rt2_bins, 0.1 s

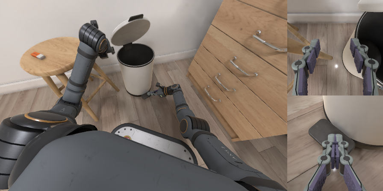R 553 118 58, -2 81 -59, 100 3 1, 0. L 516 380 404, 60 39 -70, 57 -82 3, 55. Camera 118 23 733, 50 17 -85, 32 -95 0

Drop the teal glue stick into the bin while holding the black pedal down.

0 128 128 130 128 128 128 254 128 128 128 128 128 128 123
